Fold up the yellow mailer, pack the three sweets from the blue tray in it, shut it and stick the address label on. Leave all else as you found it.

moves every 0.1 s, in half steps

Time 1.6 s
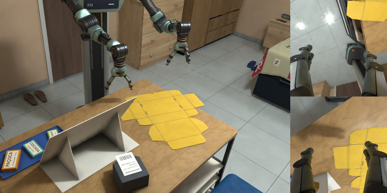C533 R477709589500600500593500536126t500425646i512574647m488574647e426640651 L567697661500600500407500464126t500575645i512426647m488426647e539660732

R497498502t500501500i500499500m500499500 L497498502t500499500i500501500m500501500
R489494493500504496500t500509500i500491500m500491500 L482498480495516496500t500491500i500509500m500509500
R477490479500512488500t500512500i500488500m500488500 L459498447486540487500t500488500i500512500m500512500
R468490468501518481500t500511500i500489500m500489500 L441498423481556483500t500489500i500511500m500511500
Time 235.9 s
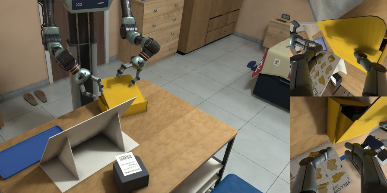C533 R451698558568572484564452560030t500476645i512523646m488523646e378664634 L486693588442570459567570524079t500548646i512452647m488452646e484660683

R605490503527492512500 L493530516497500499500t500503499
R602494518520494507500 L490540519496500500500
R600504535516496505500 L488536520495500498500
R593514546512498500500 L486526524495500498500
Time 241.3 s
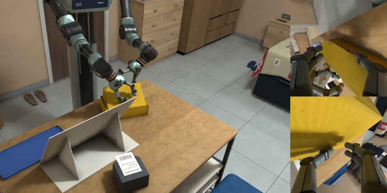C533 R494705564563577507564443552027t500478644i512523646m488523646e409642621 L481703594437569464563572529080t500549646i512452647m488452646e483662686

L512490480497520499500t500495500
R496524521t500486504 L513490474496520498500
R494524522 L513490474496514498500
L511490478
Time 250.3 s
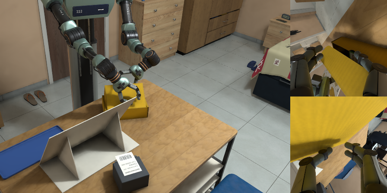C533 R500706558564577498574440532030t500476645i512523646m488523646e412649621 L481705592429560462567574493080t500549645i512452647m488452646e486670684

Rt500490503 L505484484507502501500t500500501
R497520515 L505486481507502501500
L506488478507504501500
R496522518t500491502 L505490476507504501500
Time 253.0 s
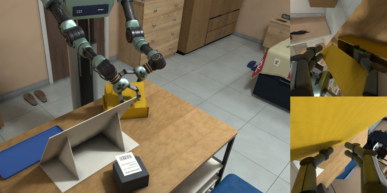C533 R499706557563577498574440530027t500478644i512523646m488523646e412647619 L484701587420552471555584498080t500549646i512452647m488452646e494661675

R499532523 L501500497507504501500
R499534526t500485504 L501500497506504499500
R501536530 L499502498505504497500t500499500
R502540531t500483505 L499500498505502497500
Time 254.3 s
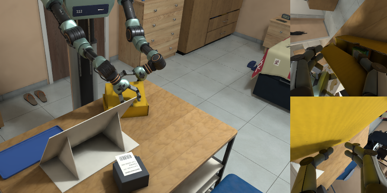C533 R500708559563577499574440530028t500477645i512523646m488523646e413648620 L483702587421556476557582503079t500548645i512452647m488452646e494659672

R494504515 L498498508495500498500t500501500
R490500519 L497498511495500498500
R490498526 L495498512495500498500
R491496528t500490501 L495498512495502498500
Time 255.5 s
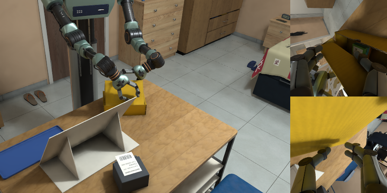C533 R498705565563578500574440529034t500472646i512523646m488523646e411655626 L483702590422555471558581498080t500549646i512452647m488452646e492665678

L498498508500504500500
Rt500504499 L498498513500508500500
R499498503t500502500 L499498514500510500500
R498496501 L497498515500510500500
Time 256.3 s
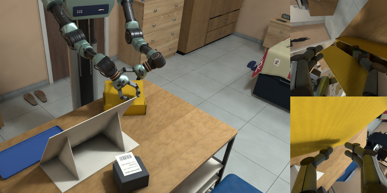C533 R499705565563578501574440529029t500477646i512523646m488523646e411655626 L482702595419555479557582493080t500549646i512452647m488452646e493664678

Rt500499500
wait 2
Lt500501499
hold
L497498499
R498498501t500499500
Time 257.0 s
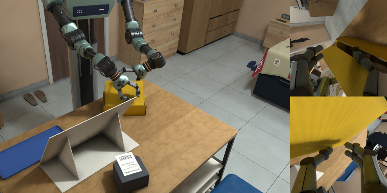C533 R499705565563578501574440529029t500476645i512523646m488523646e411655626 L482702595419555480557582493080t500549645i512452647m488452646e493664678

hold
Lt500500501
hold
R494494506504502500500
R490486510514504497500
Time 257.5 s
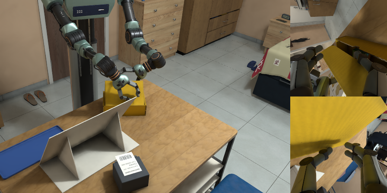C533 R498705565563578501575439527030t500476645i512523646m488523646e411655626 L482702595419555480557582493081t500550646i512452647m488452646e493664678

R487480514520504495500
R486480515522504494500
R487484517520504495500
R490494515515502498500
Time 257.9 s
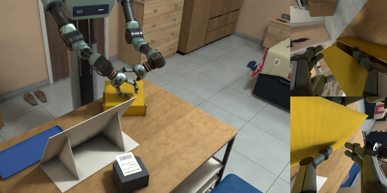C533 R496701568566574512573433514029t500477645i512523646m488523646e409656625 L482702595419555480557582493080t500550646i512452647m488452646e493664678

R494502515509502500500
R495510516 Lt500499500
R496514518502500499500 L498498501
R497516515t500495502 L498498501
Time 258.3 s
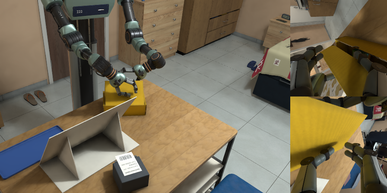C533 R495702569567574512573432512025t500481644i512523646m488523646e408657626 L482702595419555480557582493081t500550646i512452647m488452646e493664678

R499520514 L498496501
R498522513t500491503
R499516510t500491503 L499498503
Rt500490503
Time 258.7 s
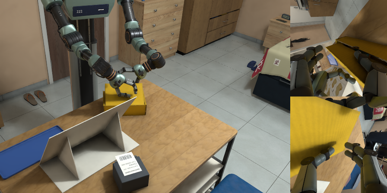C533 R495704571567573513572432512025t500481644i512523646m488523646e408658627 L482702596419555480557582493080t500550646i512452647m488452646e493664678

R500510504t500489503
Rt500488503
Rt500487503 Lt500498500
hold
Rt500486504
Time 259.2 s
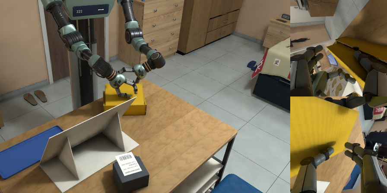C533 R495704571567573513572432512026t500479644i512523646m488523646e408658627 L482702596419555480557582493080t500549646i512452647m488452646e493664678

R498512505500498500500t500486504 L501496502497500499500
R498518508t500485504 L503496510496500498500
R498522508501498502500 L504494519495500496500
R498524508501498502500t500485503 L505492525494500497500t500499499
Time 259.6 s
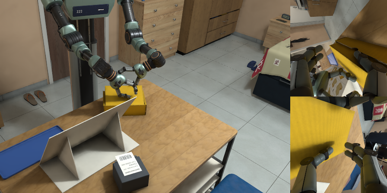C533 R496706572567573514572432512029t500477645i512523646m488523646e408658627 L483702598420556479558581492080t500549646i512452647m488452646e492667681

R497522506 L507490528494500494500
R496522505 L506490531496500493500
R495522503 L508486526498500492500t500501500
R497526502t500490501 L513482518501500493500t500501501
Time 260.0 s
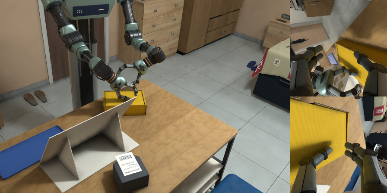C533 R495709572567573514572432513031t500475646i512523646m488523646e408658627 L484700604423559476562578490079t500548645i512452647m488452646e491670687

R498530501t500489502 L516482512501498493500
R500532500 L518484508501498493500
R501528502 L514490504
L507496501502500499500
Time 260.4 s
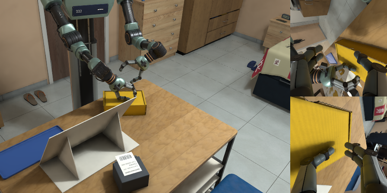C533 R495710572567573514572432513025t500481643i512523646m488523646e408657626 L487696606426562475566575491080t500549646i512452647m488452646e493671689

Rt500482505
Rt500481505
Rt500480505
Rt500479505
Rt500478505 L503502498
Rt500477505 L507502496
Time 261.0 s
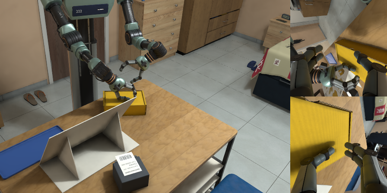C533 R495710572566574514573432513025t500481643i512523646m488523646e408657626 L488696606426563476566575491080t500549646i512452647m488452646e493671688

L507502496
Rt500476505
hold
Rt500475505 L503500498
Rt500484505i500498500m500498500 L506502499t500498500i500502500m500503500
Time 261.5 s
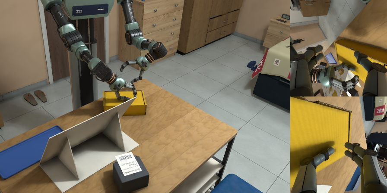C533 R495710572566574514572432513026t500480643i512523646m488523646e408657626 L488696606426563476566575491080t500549646i512452647m488452646e493670688

R501512502t500497503i500496500m500495500 L541512504505480493500t500490500i500510500m500511500
R498496501500500500500t500500502i500496500 L585522512512456484500t500489500i500512500m500512500
R496468500498500501500t500501502i500496500m500495500 L610526523514444480500t500490500i500512500m500512500
R488440502496500500500t500502501i500496500m500496500 L614522532513440479500t500490500i500512500m500512500
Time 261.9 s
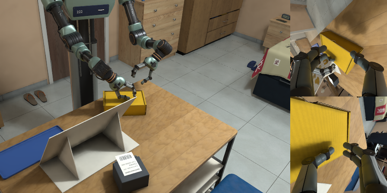C533 R494706571565574514573433513020t500481645i512519646m488518646e408658627 L507702608444573461572566519057t500538646i512464647m488464646e499672697

R470434503492498502500t500501500i500499500m500499500 L613516542512440480500t500489500i500512500m500512500
R452448504490496503500t500509497i500493498m500493498 L612512547509440479500t500488500i500512500m500512500
R446460503488496502500t500501500i500499500m500499500 L608508549507440480500t500497499i500502499m500501500
R443462500488496502500t500508497i500494498m500494498 L613504553504440479500t500487496i500510497m500509498
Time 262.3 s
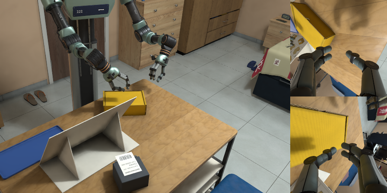C533 R484696572564577509574436520011t500486644i512515646m488514646e405663632 L533704617477582447564553555036t500527645i512474646m488474646e507673714

R442462498489496504500t500499501i500501501m500501501 L611498559502440478500t500495500i500504500m500504500
R442462498487496505500t500505498i500496499m500496499 L605492565500442479500t500487497i500510498m500510498
R438462500487496505500t500496502i500502501m500503501 L601484569497442479500t500502502i500499501m500499501
R436462501487494505500i500501501m500502501 L599478573492440477500t500495499i500504499m500504499
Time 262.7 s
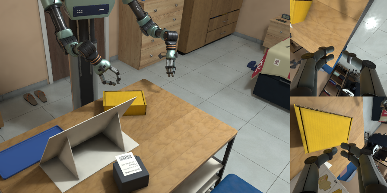C533 R471688572561580503576441528009t500487644i512513646m488513646e399668635 L558702631514582444542546578021t500519644i512481645m488480646e516668733

R436462501486494503500 L594474578487442477500t500504502i500498501m500498501
R438462500486496503500 L588472579484444477500
R436462500485496506500 L585470581478444478500t500504501i500498501
R437462499487496505500 L580472581473446481500
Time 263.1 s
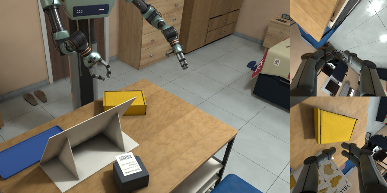C533 R458679572558582496577448537013t500484645i512515647m488515647e393671635 L579696648550569448515553584025t500522645i512480646m488480646e523656752

R440464499487496505500 L577478579471450484500
R443466500489496504500 L572484574467454486500
R443466500489496504500 L575488575464456488500
R443464500487496505500 L580492577463456491500
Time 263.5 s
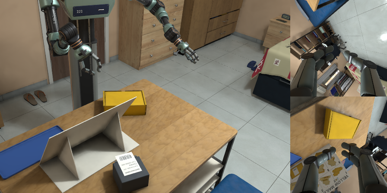C533 R447673571556583490577453543013t500484645i512515647m488515647e384672633 L594693662570554452497569572026t500522645i512479646m488479646e529641763

R441464501487496505500 L583492582461456492500
R441464501489494504500 L582490584458458491500
R438464500489494504500 L584488588456460491500
R437462499486496503500 L584484592453460490500
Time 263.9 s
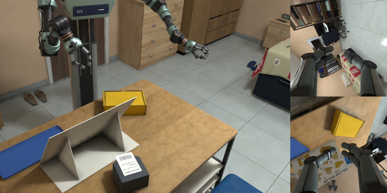C533 R433664571553583483577462551013t500484645i512515647m488515647e372672628 L616691683587534464482590541026t500522645i512479646m488479646e531635766

R437464499486496503500 L582480596453462490500
R436462500487496505500 L578478601449462487500
R436462500487496505500 L571476602448464486500
R436462500486496503500 L564476606445468483500
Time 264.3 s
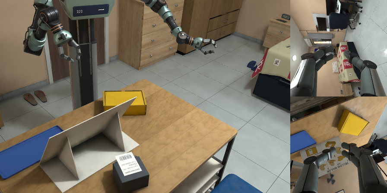C533 R420656571550583475577470557013t500484645i512515647m488515647e352667621 L634686705597515479485599500026t500522645i512479646m488479646e530635766

R445468501488496502500 L550478589453474485500
R470482501 L522488547474486491500
R491494500 L503494514
R500500500 L498500501
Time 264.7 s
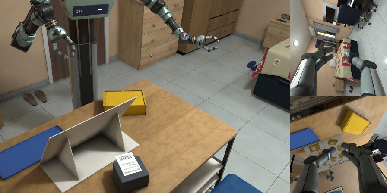C533 R415653571550582473576473559013t500484645i512515647m488515647e338660619 L638684714599507486491598482026t500522645i512479646m488479646e529637765

hold
hold
B499502497
B497506493
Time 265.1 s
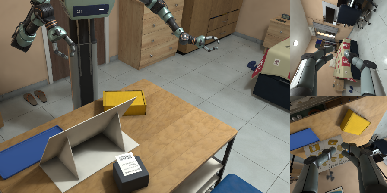C533 R414653571550582473577473558013t500484645i512515647m488515647e338660619 L639684713599507485491598483026t500522645i512479646m488479646e530638765

B496511488
B495514485
L502500503 B493518481
B491521477
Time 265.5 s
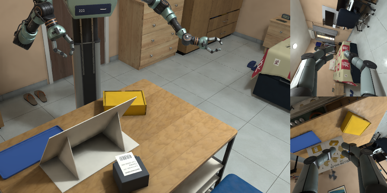C533 R412653577548582470580473554013t500484645i512515647m488515647e338660627 L643684707598507481490598483026t500522645i512479646m488479646e536638765

B490525472
B490528468
B489532465
B487536461
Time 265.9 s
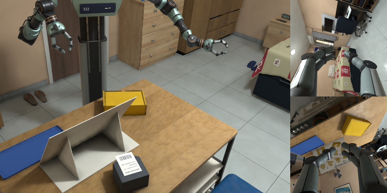C533 R407653587545582466584473546013t500484645i512515647m488515647e339660644 L651684693595507471488598484026t500522645i512479646m488479646e549638762

B485539457
B484542454
B484544452
B483547448
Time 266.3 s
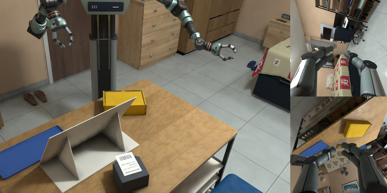C533 R404653604540582459590473534013t500484645i512515647m488515647e344660669 L660684674590507458486598486026t500522645i512479646m488479646e568638757

B482550445
B482553443
B481556439
B480557437
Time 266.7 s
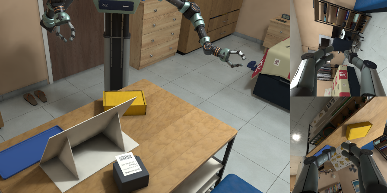C533 R402653624532582453595473517013t500484645i512515647m488515647e354660698 L666684648581507442484598489026t500522645i512479646m488479646e590638746

B479560434
B479562432
B479563431
B478567427
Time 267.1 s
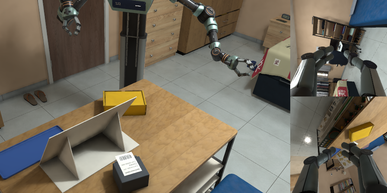C533 R404653645523582448596473500013t500484645i512515647m488515647e373660730 L668684621570507428482598492026t500522645i512479646m488479646e614638728

B477568426
B477570424
B477568426
B476571422
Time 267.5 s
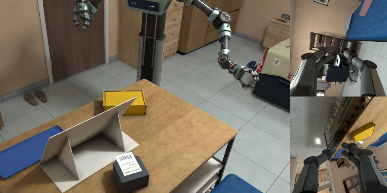C533 R413653674509582444593473475013t500484645i512515647m488515647e401660759 L663684583549507413481598497026t500522645i512479646m488479646e635638704

B476573421
B477571423
B477572421
B476573420
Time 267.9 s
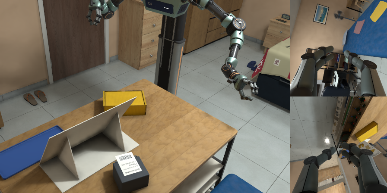C533 R428653697495582443585473454013t500484645i512515647m488515647e436660784 L649684549527507404480598501026t500522645i512479646m488479646e651638674

B476572422
B476572422
B476571422
B477569424
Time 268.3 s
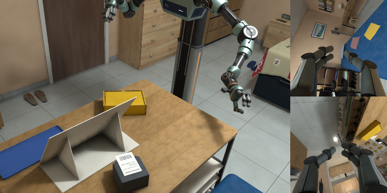C533 R448653716482582446571473435013t500484645i512515647m488515647e476660798 L628684521504507400481598506026t500522645i512479646m488479646e659638641

B477570424
B478568427
B478566428
B478566428
